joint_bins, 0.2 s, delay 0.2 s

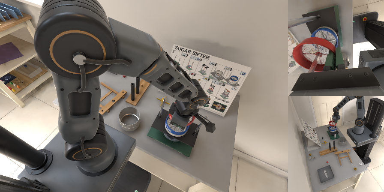R joints 46 5 131 3 42 43, 293 -234 217, 5 0 -100, -100 3 -5, 5. Torso joints 509. Base. Camera -36 -217 741, 57 25 -78, 45 -89 5

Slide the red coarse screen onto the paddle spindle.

128 137 130 129 117 127 1 128 128 128 128
